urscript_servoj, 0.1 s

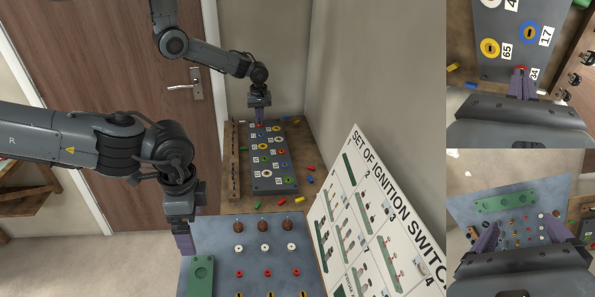R joints -58 16 -7 128 -6 -69 22, 90 -236 185, 0 0 -100, 0 100 0, 94. L joints -11 6 26 71 -23 -62 86, 282 429 27, 0 0 -100, -100 0 0, 6. Torso joints 758. Base. Camera 211 -603 652, -8 80 -59, 99 2 -10
servoj([-1.0063, 0.2710, -0.1264, 2.2290, -0.0976, -1.1986, 0.3871]) # right
rq_move(0) # right
servoj([-0.1871, 0.1102, 0.4562, 1.2429, -0.3983, -1.0878, 1.4927]) # left
rq_move(240) # left
set_torso([0.758])
set_base([0.000, 0.000, 0.0000])

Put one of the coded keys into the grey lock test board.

servoj([-1.0070, 0.2702, -0.1249, 2.2305, -0.0989, -1.1995, 0.3872]) # right
servoj([-0.1858, 0.1117, 0.4541, 1.2358, -0.3954, -1.0807, 1.4915]) # left
rq_move(199) # left
